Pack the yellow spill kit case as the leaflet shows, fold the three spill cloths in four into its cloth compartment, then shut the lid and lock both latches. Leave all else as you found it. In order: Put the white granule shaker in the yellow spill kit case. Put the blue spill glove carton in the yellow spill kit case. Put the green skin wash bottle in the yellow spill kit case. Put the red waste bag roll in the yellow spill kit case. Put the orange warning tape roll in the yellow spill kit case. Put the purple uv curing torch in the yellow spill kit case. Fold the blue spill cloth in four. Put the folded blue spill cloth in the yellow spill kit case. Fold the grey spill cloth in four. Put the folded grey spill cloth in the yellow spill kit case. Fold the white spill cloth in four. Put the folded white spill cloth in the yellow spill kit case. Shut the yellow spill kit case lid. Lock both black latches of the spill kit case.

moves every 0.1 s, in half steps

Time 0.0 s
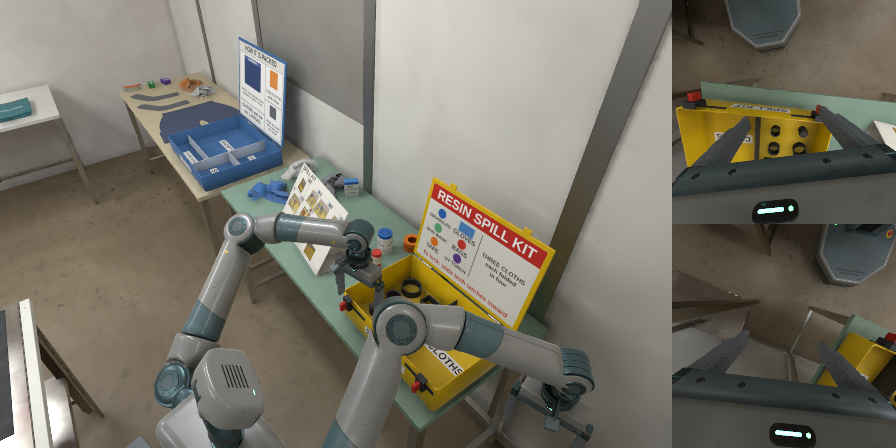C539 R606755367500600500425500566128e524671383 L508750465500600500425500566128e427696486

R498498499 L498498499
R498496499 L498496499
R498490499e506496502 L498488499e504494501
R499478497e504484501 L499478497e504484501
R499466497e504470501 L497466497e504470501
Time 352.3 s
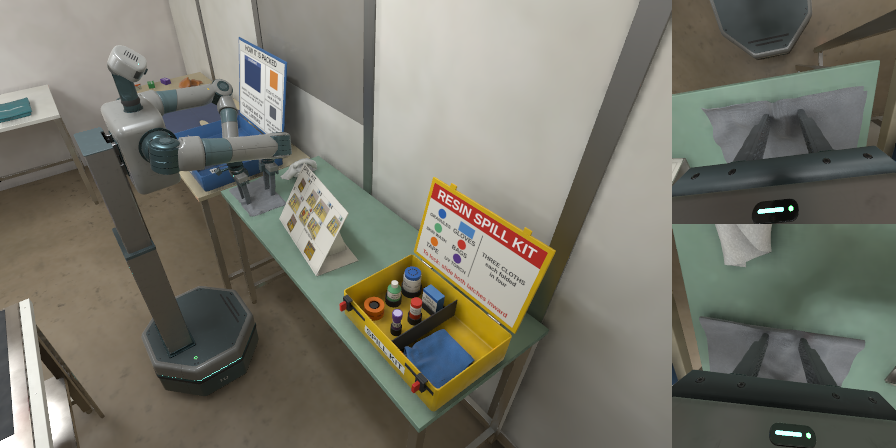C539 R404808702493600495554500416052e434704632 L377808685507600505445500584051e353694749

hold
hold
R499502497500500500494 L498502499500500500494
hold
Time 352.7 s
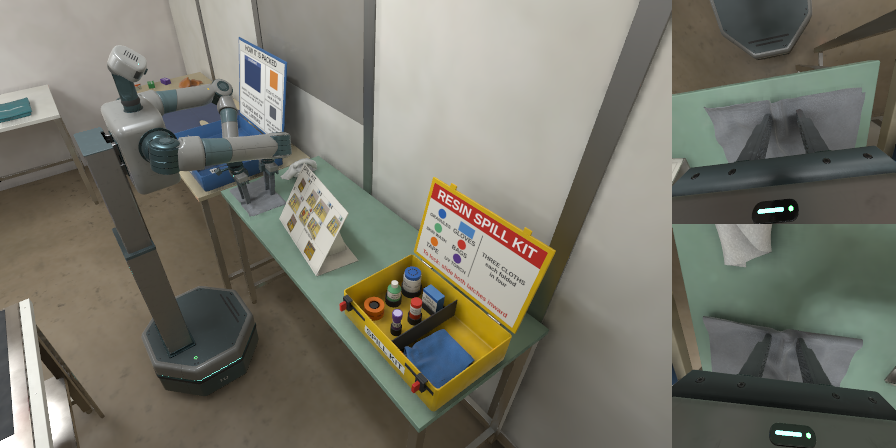C539 R404808702493600495554500416046e434704633 L377808685507600504445500584046e353694749

hold
hold
R499502497500500500493 L500502500500500500493
hold
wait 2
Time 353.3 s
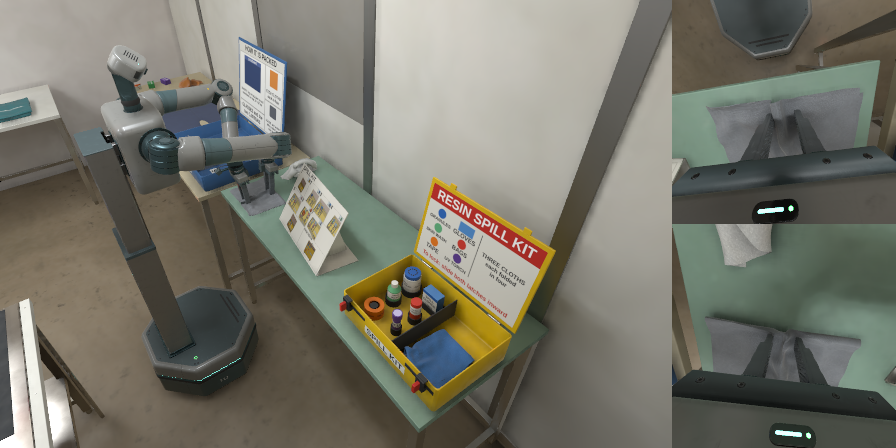C539 R404808702493600495554500416039e434704633 L377808685507600504445500584039e353694749

R499502497499500502493 L498502499501500498493
hold
hold
hold
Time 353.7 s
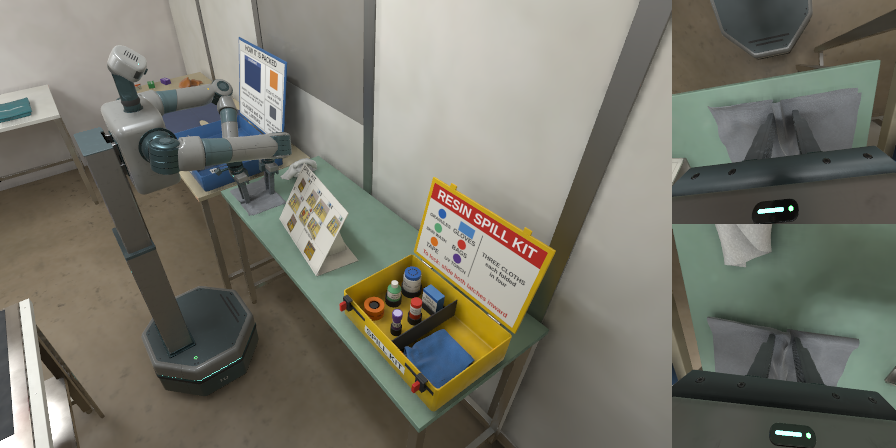C539 R404808702492600495554500416033e434704633 L377808685508600505445500584032e353694749

hold
R499502497500500500493 L498502499500500500493
hold
hold
hold
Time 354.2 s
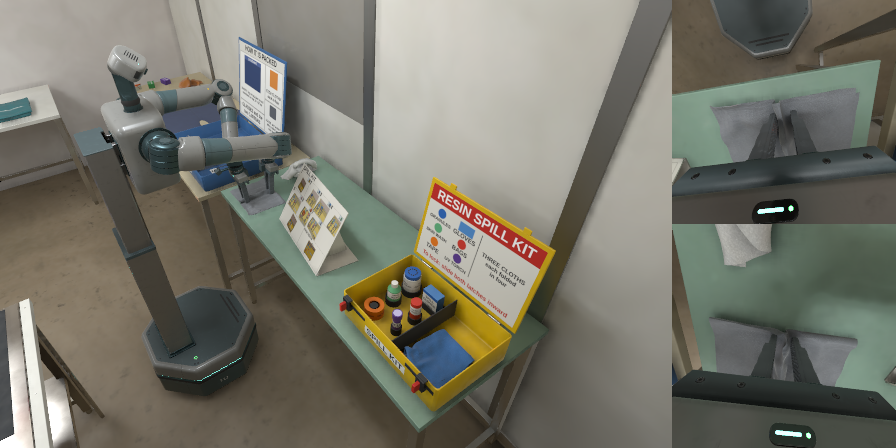C539 R404808702492600495554500416026e434704633 L377808685507600504446500584025e353694749

R499502497500500500492 L498502499500500500493
hold
hold
hold
R498502499500500500493 L498502499500500500493
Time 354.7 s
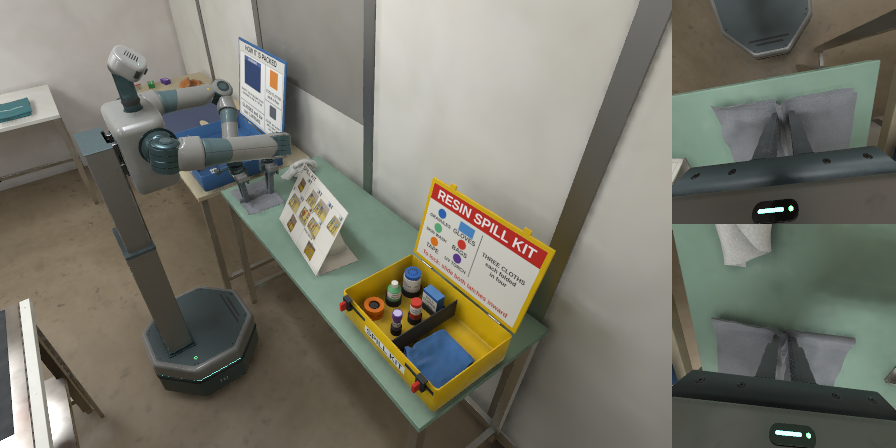C539 R404808702492600495554500416012e434704633 L377808685507600504446500584013e353694749

hold
hold
hold
R499502497502500501494 L500502500500500500494
R499502497502500501494 L500502500500500500494
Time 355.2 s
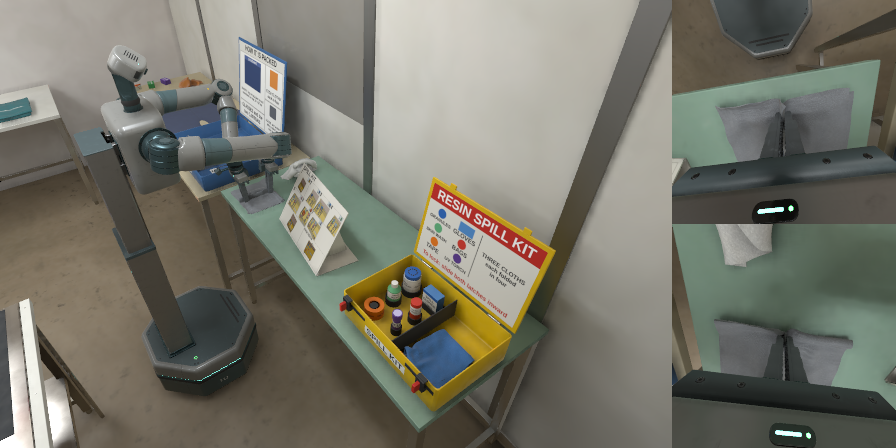C539 R404808702492600495554500416005e434704633 L377808685507600504446500584005e353694749

hold
L498502499
hold
hold
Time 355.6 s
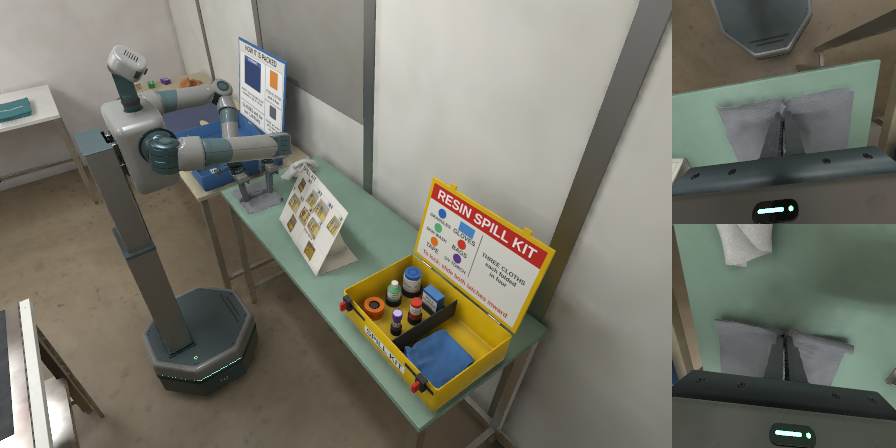C539 R404808702492600496554501416005e434704632 L377808685507600504446501584005e353694749

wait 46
R501498498 L498498499
R501494498 L498494499
R501484498 L498486499
R499474497 L499476497
R499462497 L499464497
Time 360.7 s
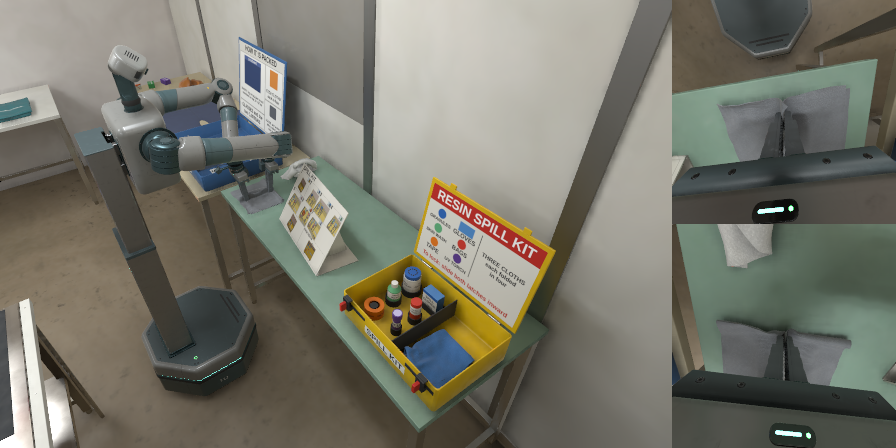C539 R404805702492600496554501416004e435703632 L378805685507600504446500584005e353693750

R499456497 L497456497
R500450500 L497450497
R498448499 L499446497
R498446499 L499446497
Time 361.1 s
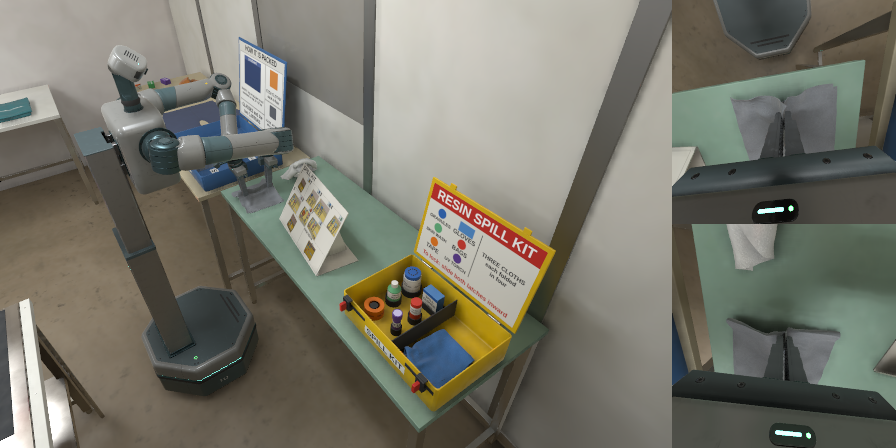C539 R404798702492600496554501416004e436699631 L377797685508600504446501584005e352687751

R499444497498500499500 L498446499502500501500
R499444497e504480501 L496446499e500452500
R501446498e503466503 L497446497
R501446498e504464501 L497446497
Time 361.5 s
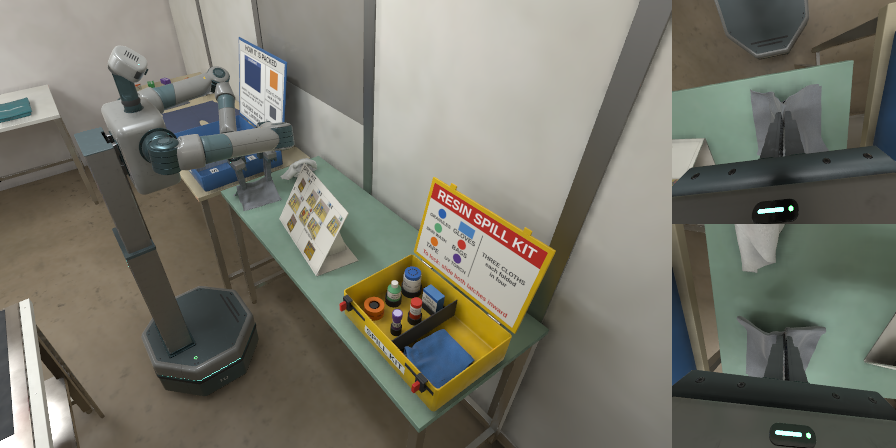C539 R405789702492600495554500416004e437694631 L377789685508600505446500584005e352679751

R501446498e505460498 L499446497
R498446499e503466499 L496446499
R498446499 L499446497
R501444498 L499446497
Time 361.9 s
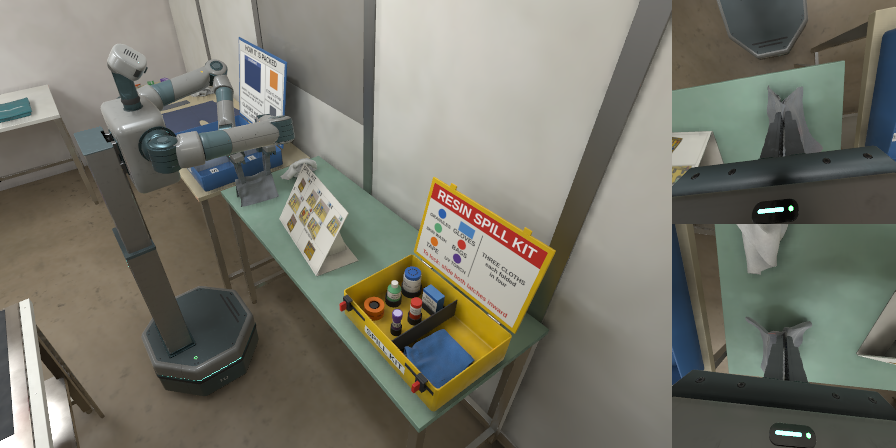C539 R405780702492600495554500416005e438687630 L377780685508600505446500584005e351671751

R501446498 L499448496
R501446496 L499448496
R503446497 L501446496
R506442496 L504442495
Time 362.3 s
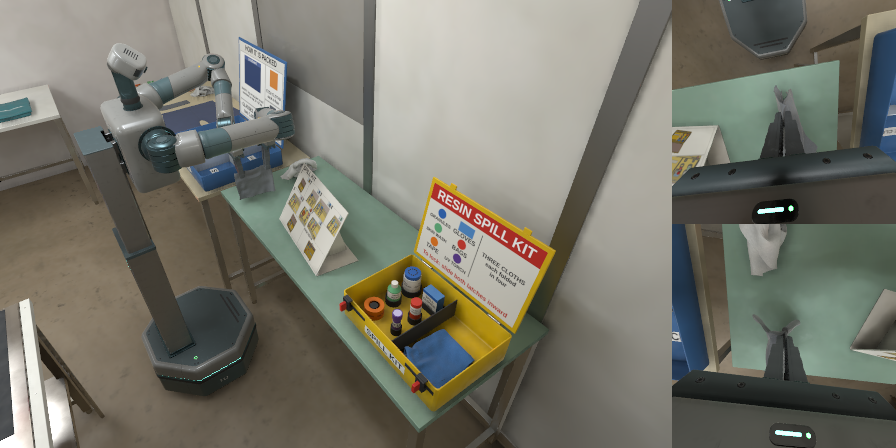C539 R405771702493600495554500416005e439681629 L378771684507600505446500584005e350665751

R506436494 L505436493
R511428493 L510428491
R514420490500498500500 L512422489500498500500e487440489
R518416489e504450482 L518416485
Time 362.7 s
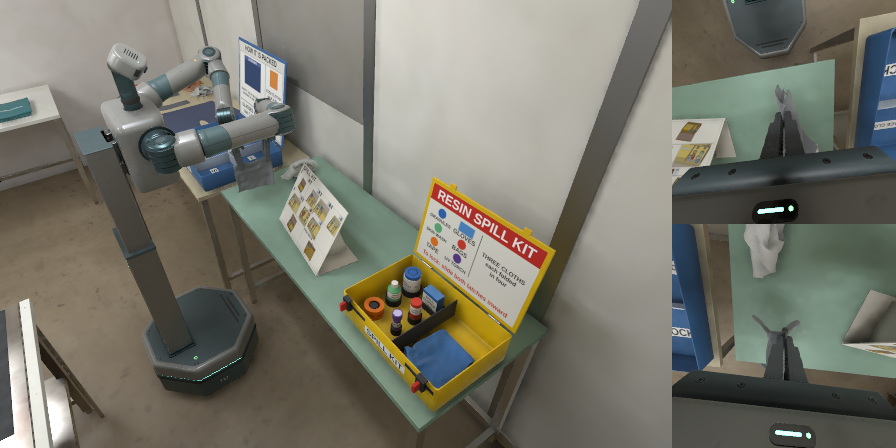C539 R407760701492600495555500416005e440675627 L380760683508600505445500584005e348656751

R521414488e505452479 L520414484
R522412486 L523414483
R522414484500498500500 L522414484
R522416486 L522416484500498500500
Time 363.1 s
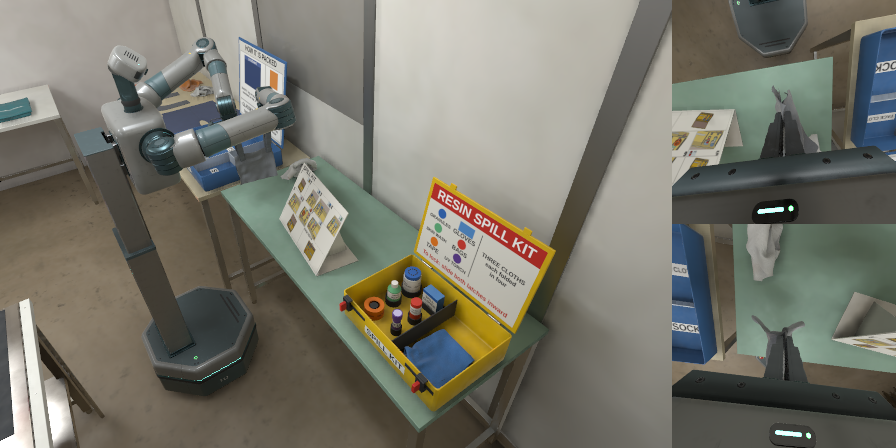C539 R411746699492600495555500417005e441666623 L384746681508600505445500583005e346646748

R524416487 L522416484
R524416487 L522416484
R522414486 L523416483500498500500e491454482
R522414486498498499500 L521416482e493456478
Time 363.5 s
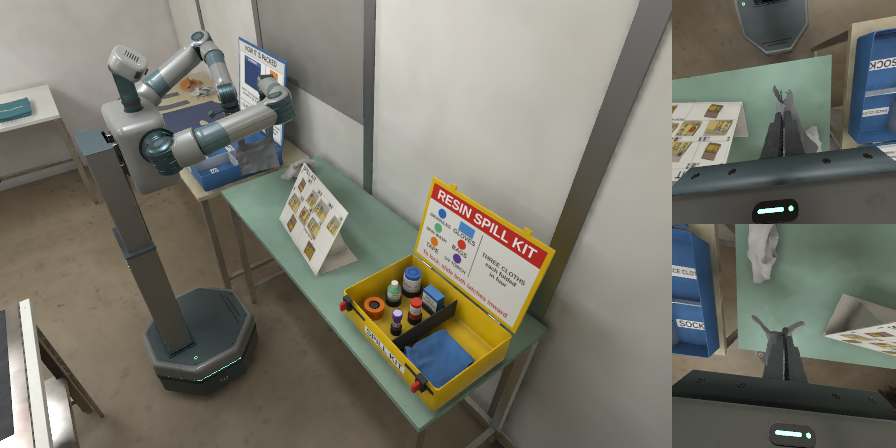C539 R415732697492600495556500417005e441659619 L388732679508600505444500583005e345638746

R522414486 L523416483e493456478
R522414486 L522416484e492462480
R522416486501498498500 L522416484499498502500
R522418486 L522416484
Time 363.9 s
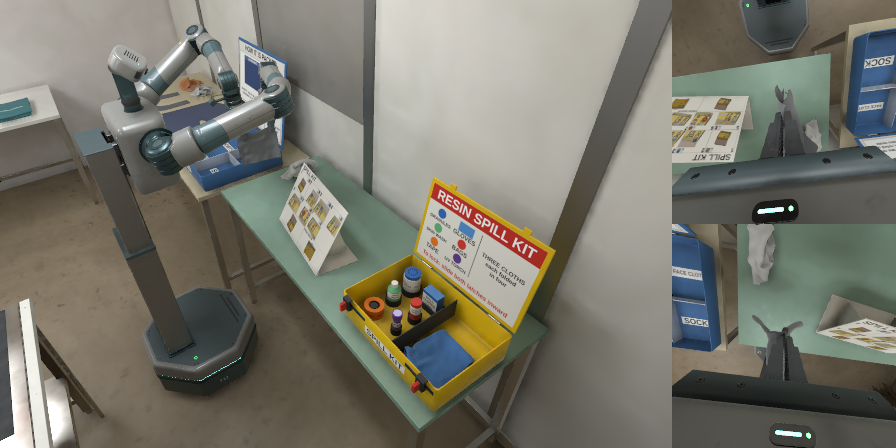C539 R419718695493600495557500418005e441652616 L392718676507600505443500582005e343630742

R522420486 L520420486
R518430489500498500500 L517430487
R516440491 L515442488
R509456493 L510458491
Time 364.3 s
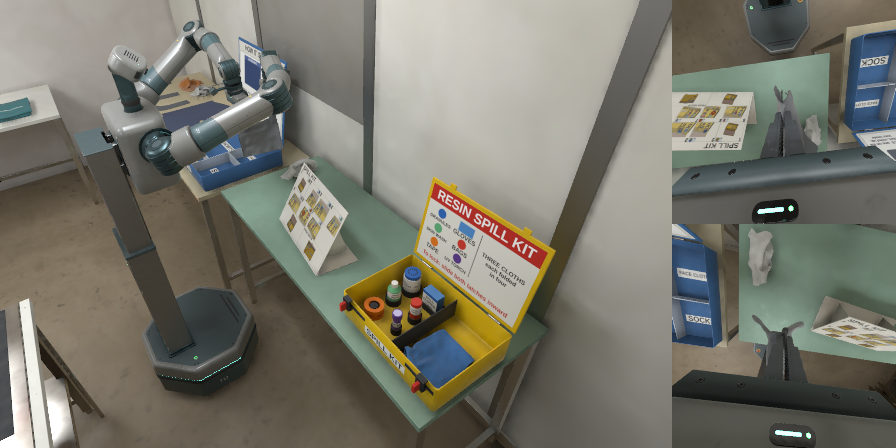C539 R422707693493600495558500418005e440646613 L395707674507600505443500582005e342626739

R506470496 L506470494
L501484496
hold
hold
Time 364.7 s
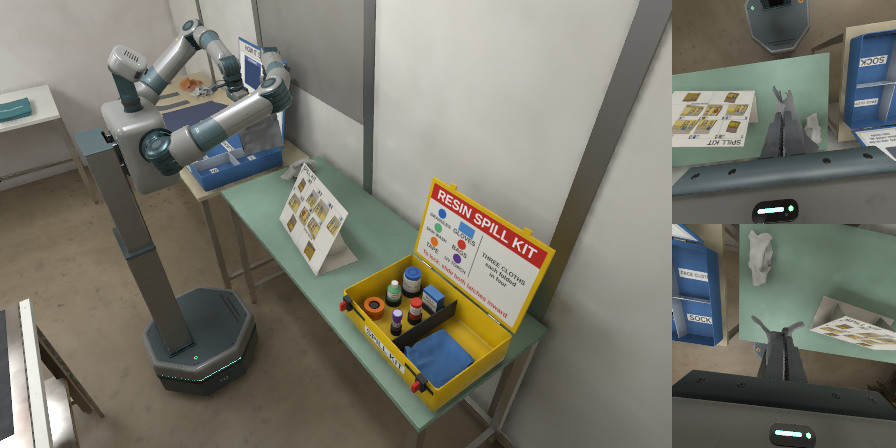C539 R423705693493600495558500418004e440645613 L396705674507600505443500582005e342625738

R498498499
hold
hold
hold
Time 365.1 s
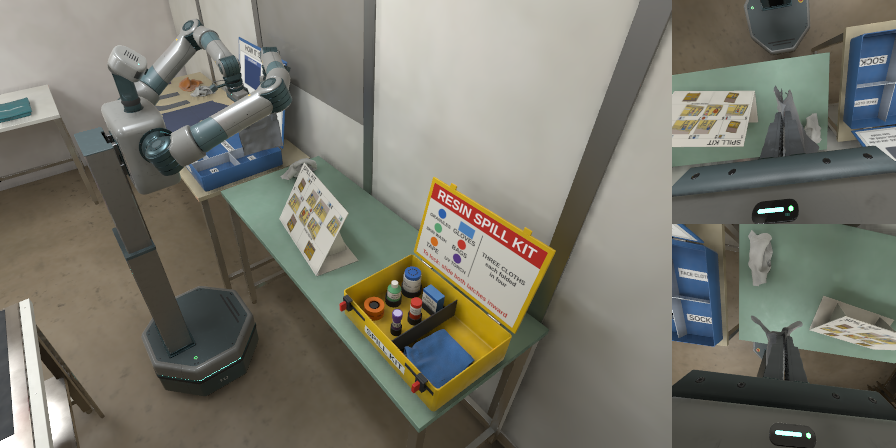C539 R423705693493600494558500418005e440645613 L396705674507600505443500582005e342625738

hold
hold
hold
hold
hold
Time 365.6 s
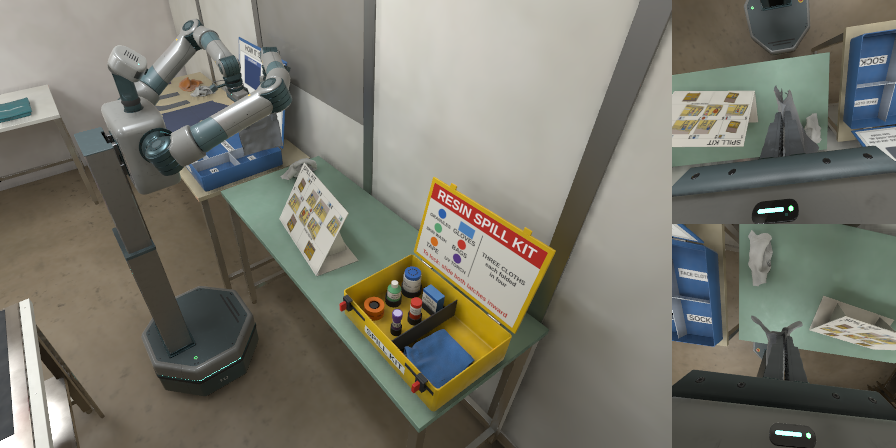C539 R423705693493600494558500418005e440645613 L396705674507600505443500582005e342625738

hold
B500498500
B500495500
B500491500
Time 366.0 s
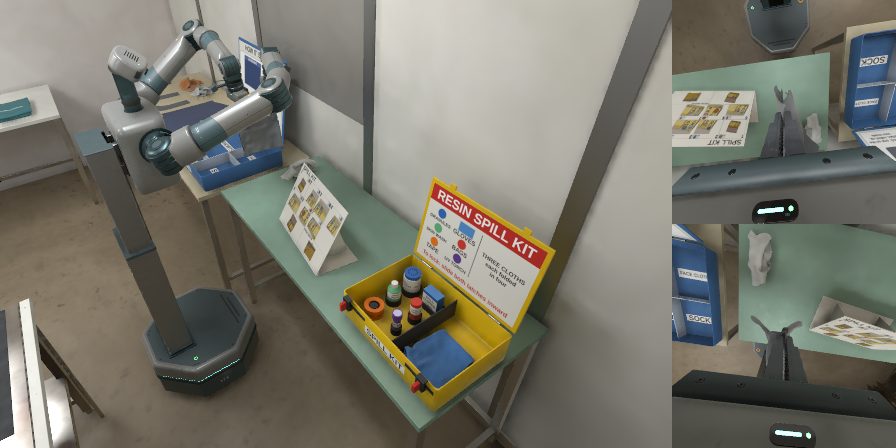C539 R423705693493600494558499418005e440645612 L397705673507600505443500582005e343625737

B500486500
B500482500
B500477500
B500473500
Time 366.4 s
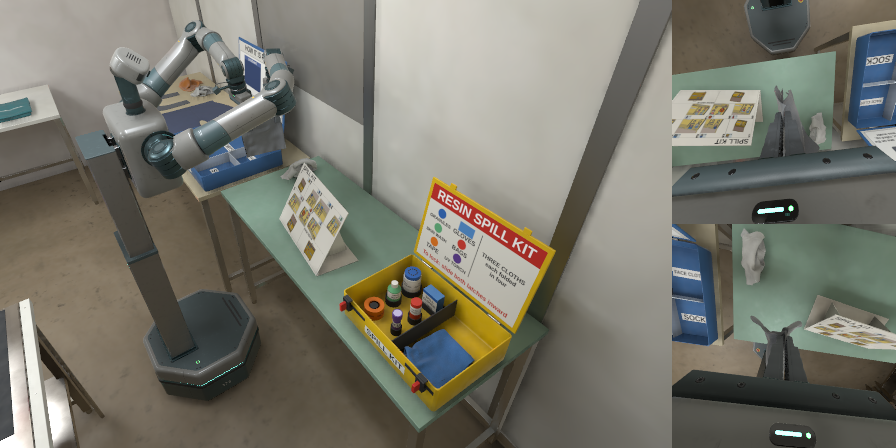C539 R428705686493600494558499418005e444645607 L401705667507600505443500582005e347625732

B501469500
B501465500
B500461499
B500457500
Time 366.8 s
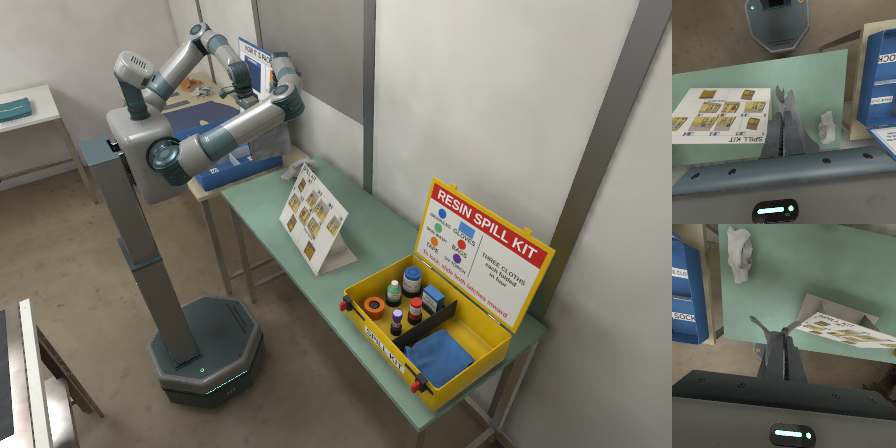C539 R437705674493600494558499418005e452645595 L410705655507600505443500582005e355625720

B500454500
B501451500
B500447499
B501444499
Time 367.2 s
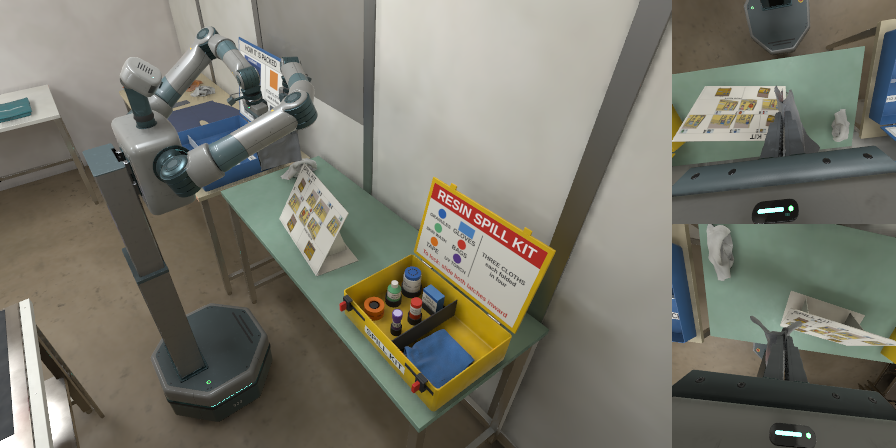C539 R448705657493600494557499418005e464645579 L422705638507600505443500582005e366625704

B500440500
B501438500
B500435500
B501433499
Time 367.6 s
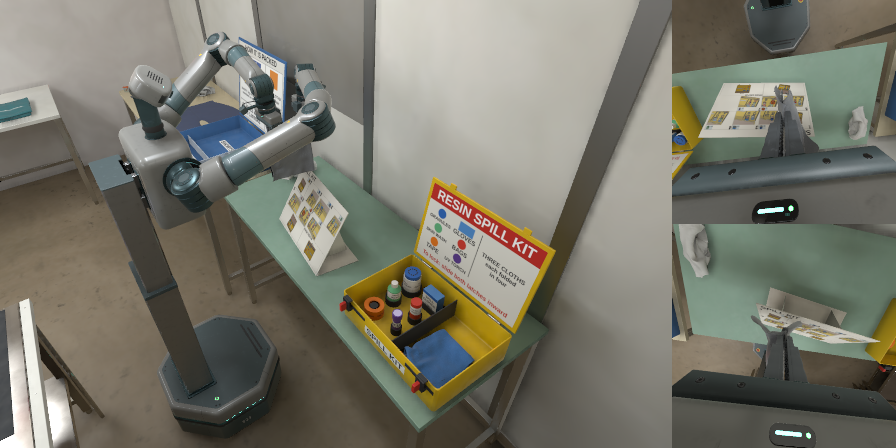C539 R464705636493600494557500418005e478645558 L437705617507600505443500582005e381625683

B500430499
B501428500
B501426500
B501425500
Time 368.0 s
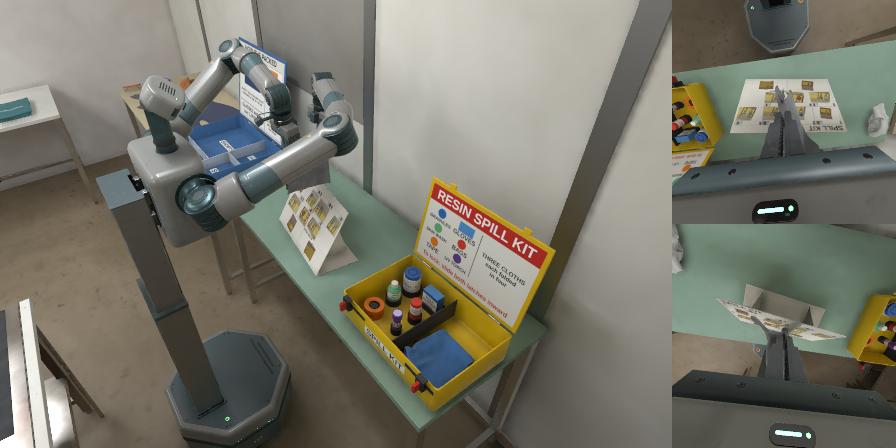C539 R481705611493600494557500418005e495645534 L454705592507600505443500582005e398625659

B500424499
B500423500
B501421500
B501420500
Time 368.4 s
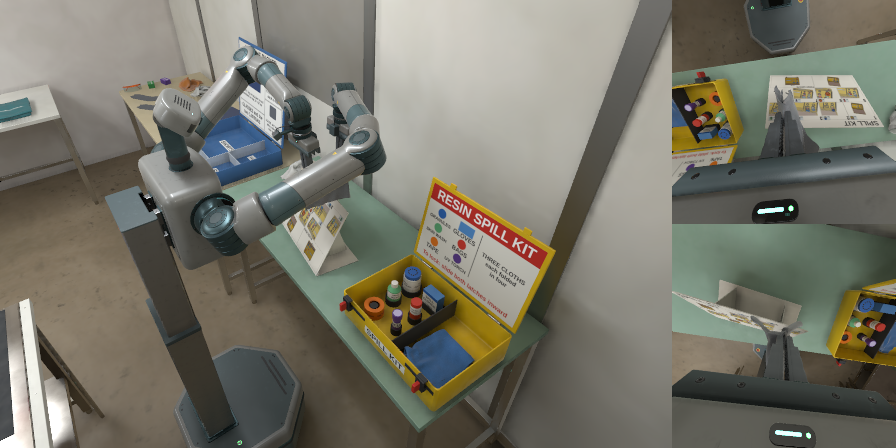C539 R499705585493600494557500418005e513645508 L472705566507600505443500582005e416625634

B501420499
B500421499
B501421499
B501421500
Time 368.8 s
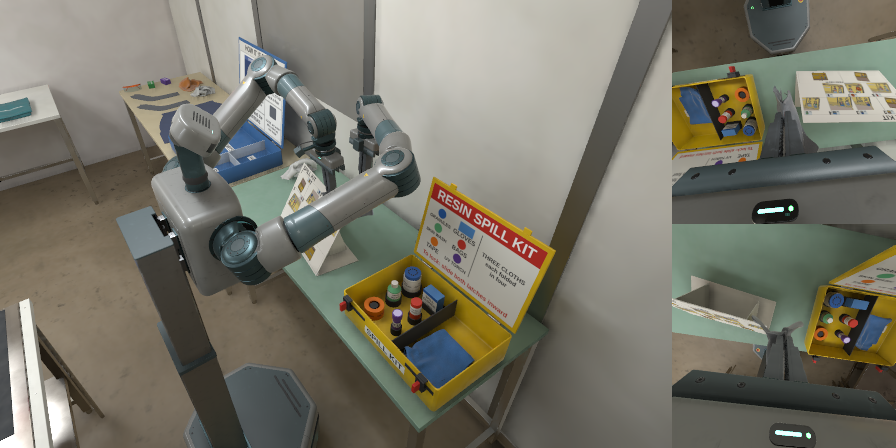C539 R518705558493600495557500418005e532645481 L492705539507600505443500582005e435625607

B501421500
B500422500
B500423499
B501424499
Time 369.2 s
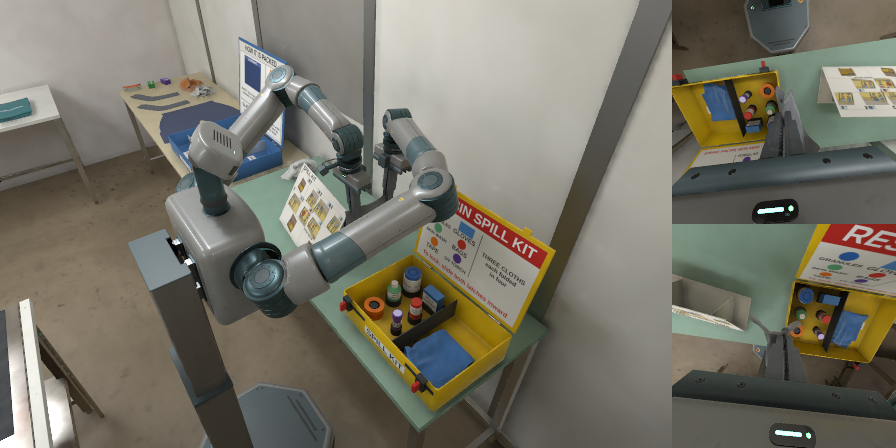C539 R537705532493600495557500418005e550645455 L510705513507600505443500582005e454625580

B501426499
B501428500
B500430500
B501432500
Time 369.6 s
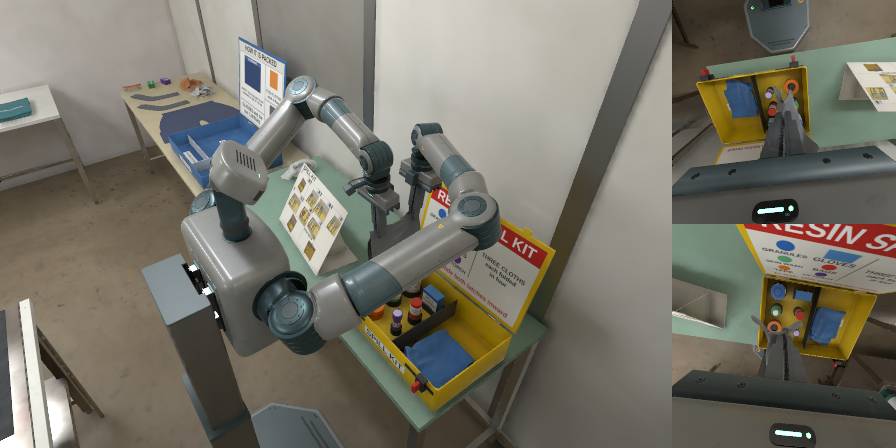C539 R554705508493600495557500418005e568645430 L527705489507600505443500582005e471625556

B501435500
B501437500
B500440499
B500443499
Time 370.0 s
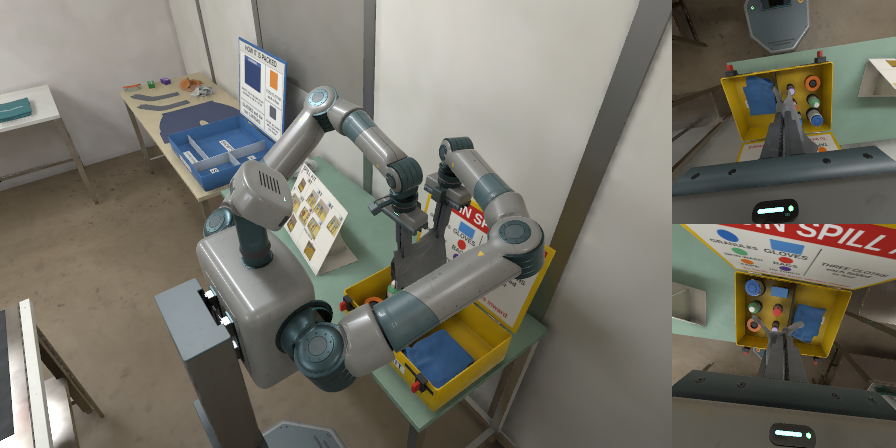C539 R569705486493600495557500418005e583645409 L542705467507600505444500583005e486625535

B500446500
B501449500
B501453500
B500457500
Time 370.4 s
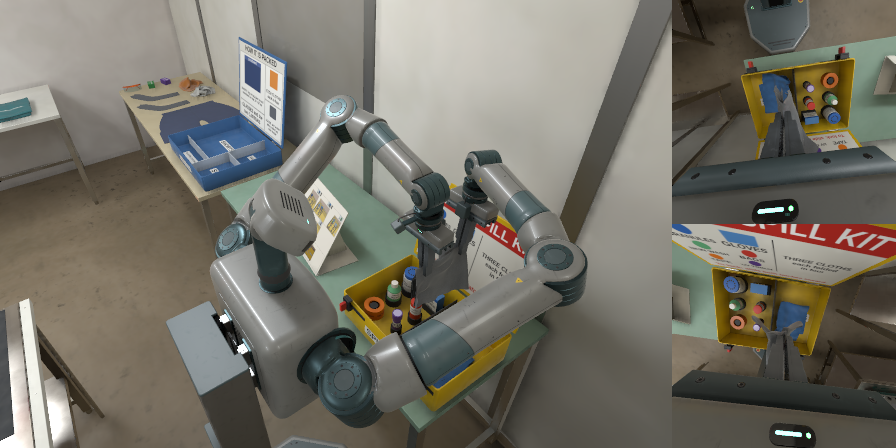C539 R580705470493600495557500418005e595645391 L553705451507600505444499583005e499625517

B500460500
B500464500
B500468500
B500472500
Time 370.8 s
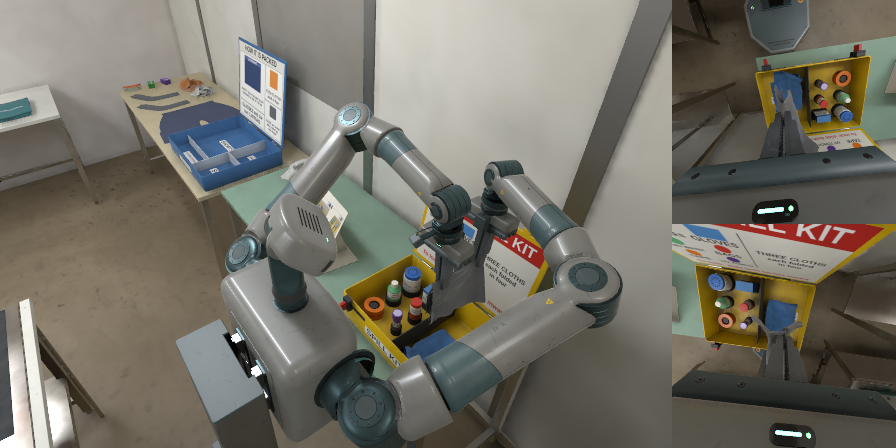C539 R588705458493600495557500418005e603645379 L561705439507600505443499583005e507624505

B500477499
B501481500
B500485500
B500489500
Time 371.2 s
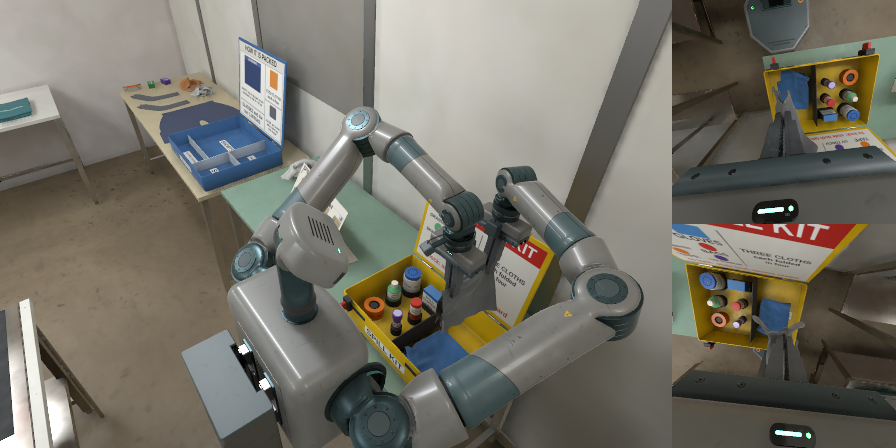C539 R593705452493600495557500418005e608645372 L566705433507600505444499583005e512625498

B500494500
hold
hold
hold
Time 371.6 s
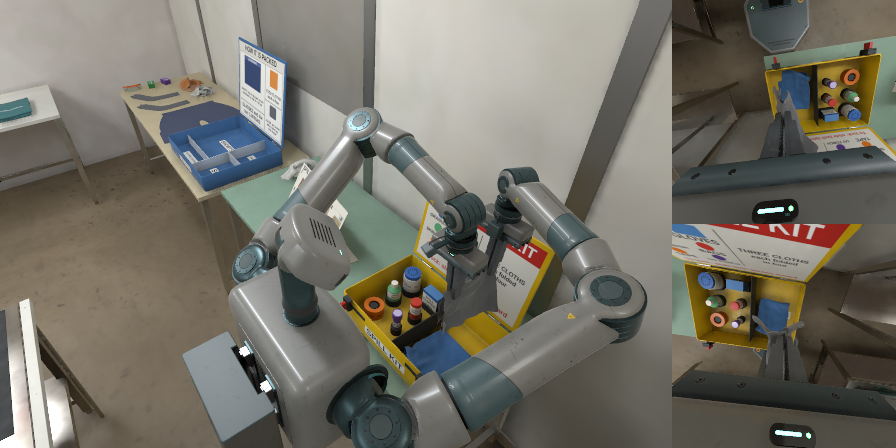C539 R593705451493600495557500418005e609645371 L566705432507600505444500583005e513624497

hold
hold
hold
hold
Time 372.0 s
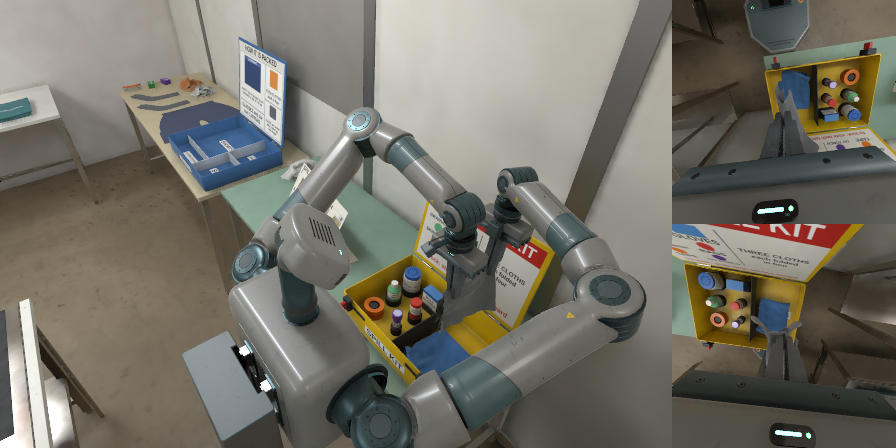C539 R593705451493600495557500418005e609645371 L566705432507600505444500583005e513625497

hold
hold
hold
hold
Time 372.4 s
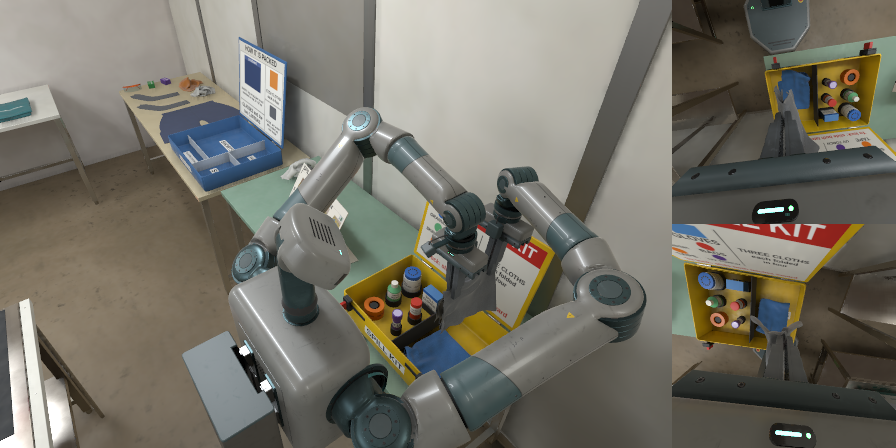C539 R593705451493600495557500418005e609645371 L566705432507600505444500583005e513625497

hold
hold
hold
hold
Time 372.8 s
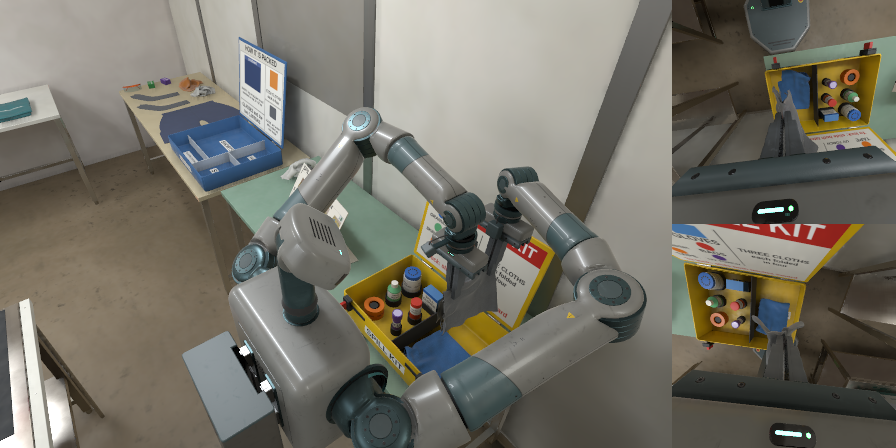C539 R593705451493600495557500418005e609645371 L566705432507600505444500583005e513625497

hold
R499502496 L499502496
R503506491498500499500 L503506491498500499500
R511516481495500496500 L510516482495500496500
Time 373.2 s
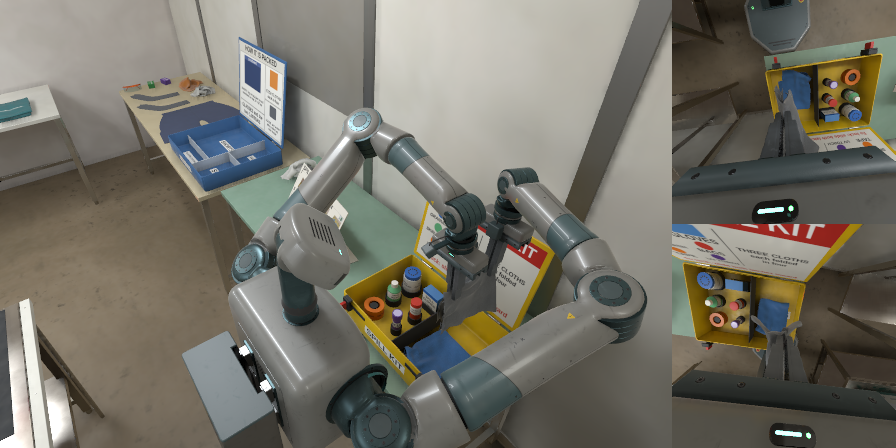C539 R593705450493600494557499418005e609645370 L567705431507600505444500583005e513625496

R518526472493500495500 L518526472493500495500
R526536462490500492500 L526536462490500492500
R533544454490500492500 L531544454488500492500
R537550447487500489500 L535552447486500491500
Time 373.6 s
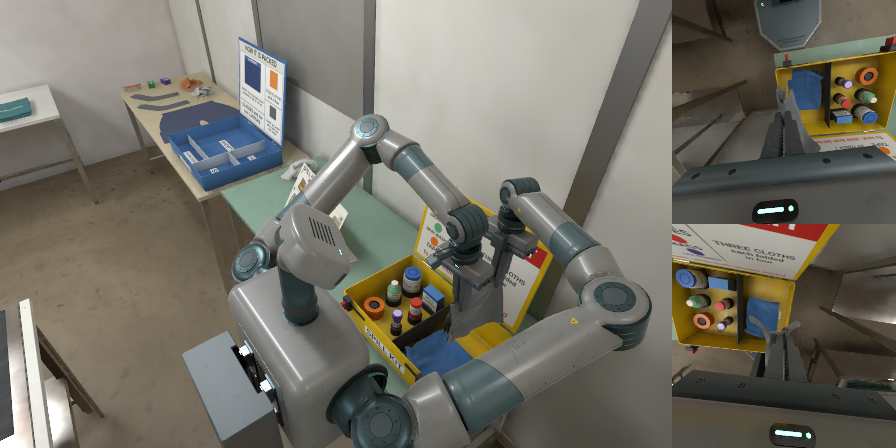C539 R598712444497599489557493418004e611647368 L571712426511599499444507582005e517629496

R541554442487500489500 L539554444484500490500e538542488
R541556442487500489500 L539556442485500488500e538544488
R541556442487500489500 L539554442485500488500e538546488
R541554442485500488500 L539556442485500488500e540554488
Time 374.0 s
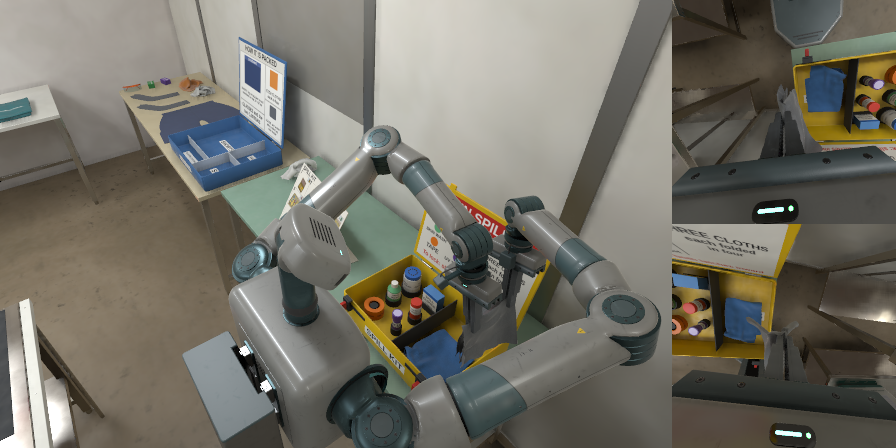C539 R605721435502598481556483419004e613650364 L578721416516598491444516581005e524635493

R539556444484500490500 L539556444485500488500e537554490
R537560449484500490500 L535560449485500488500e535556491
R531564454486500491500 L530564455485500488500e528556497
R522570467489500490500 L522570467486500491500
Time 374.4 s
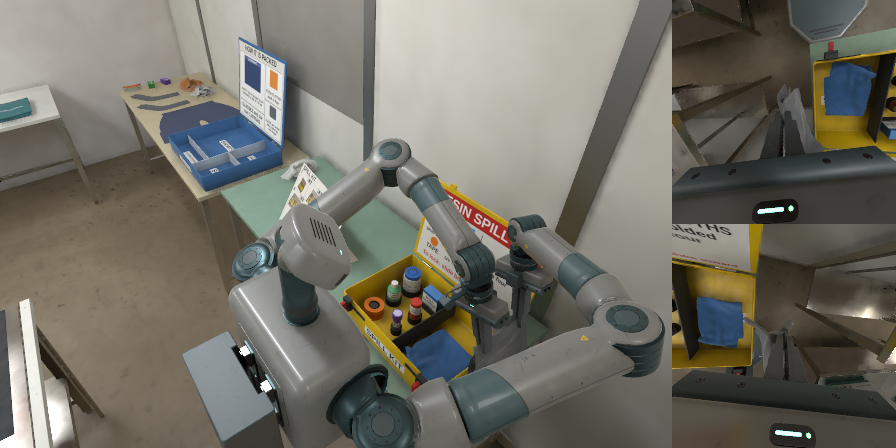C539 R612732427507596473555473421004e615654361 L585732408522596483446526580005e530643491

R512574479491500490500 L514574479488500492500
R506576489490500492500 L506576489490500492500
R502578494490500492500 L500578494490500492500
R501580496492500493500 L499580496489500494500
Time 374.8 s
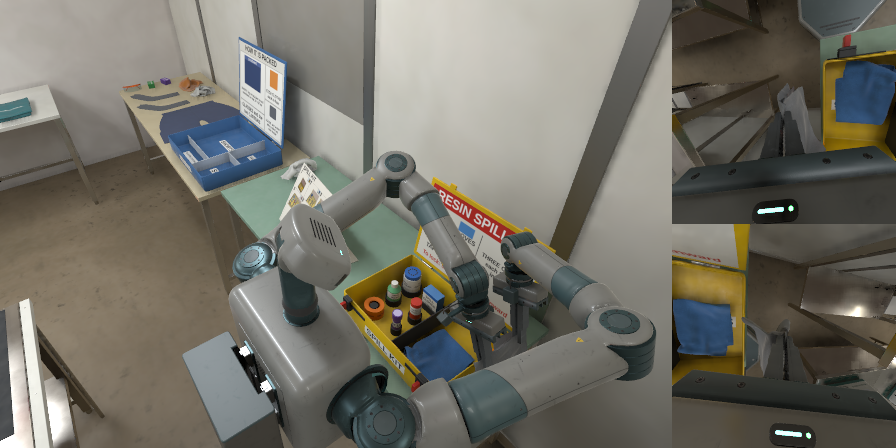C539 R613745424512594467553466422004e616661364 L586744406526594478447533578005e532653492

R499578497492500493500 L499580496489500494500
R501578496492500493500 L499580496491500495500
R499578497492500493500 L499578496492500493500e503566516
R497574501492500493500 L496574501492500493500
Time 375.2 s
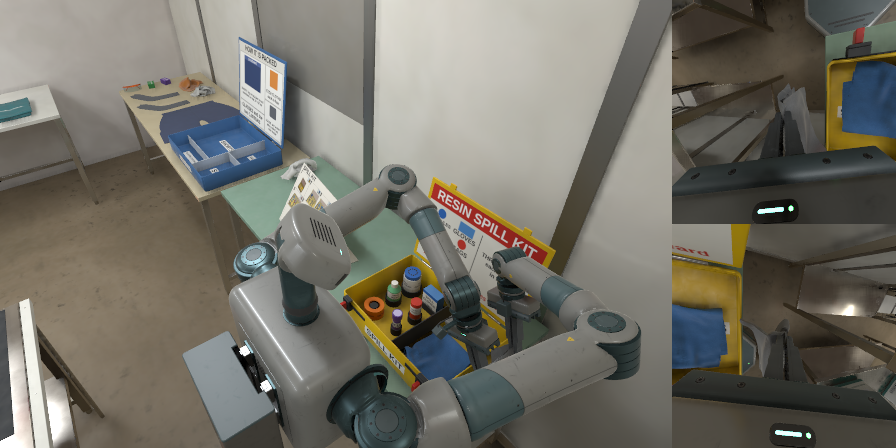C539 R614758424515592463552461424004e616668368 L587758405529592473448539576005e534665495

R490568509494498494500 L489568507492500493500
R485552520 L483552518
R478536528 L476536528
R473520535e483514543 L474520533
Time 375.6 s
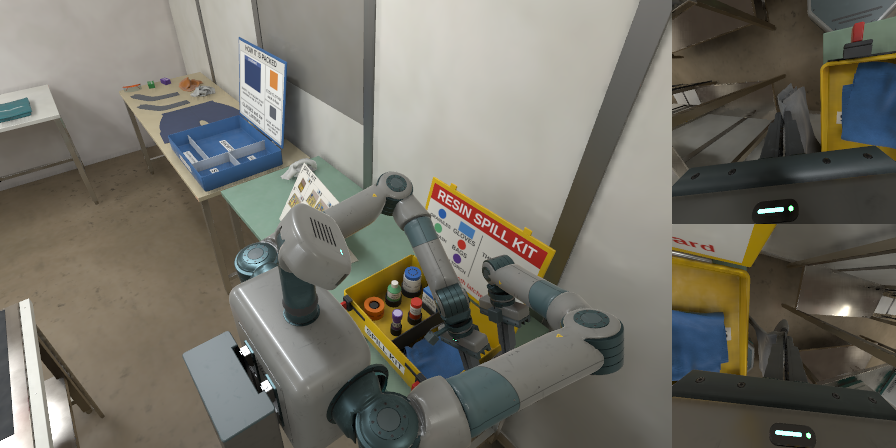C539 R612767427517590461551458425004e614675374 L585767408531590470449542575005e532673499

R472512537500500500500 L470514536
R472508537 L470510536
R472508537 L472508539
R472508537 L472508537e472500533
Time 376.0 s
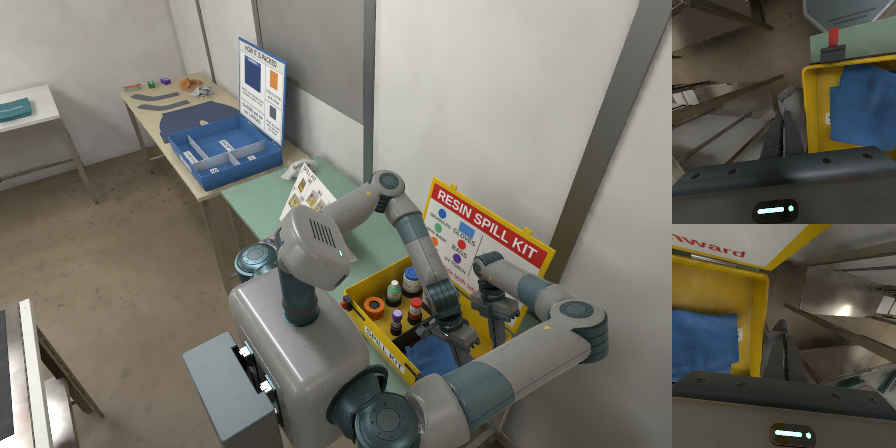C539 R607769433517590460552458425004e611676381 L580769415531590470449542575005e527675505

R472508537 L472510537
R473508535 L473510535
R474512533 L472512533
R474512531 L474510531
